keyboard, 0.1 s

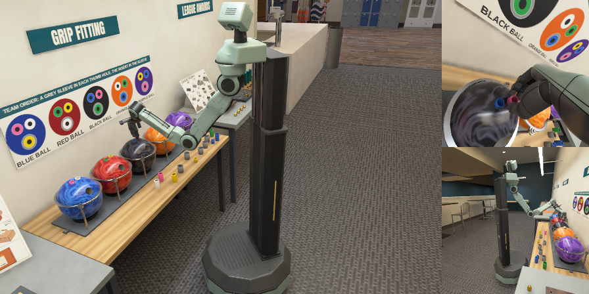R -552 853 1768, 5 99 12, -49 -8 87, 15, tips 19 39 148, 31 72 150, 8 74 149, -14 52 67. Base. Camera 1100, -2 48 88, 100 4 0

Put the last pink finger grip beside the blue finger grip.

> x15
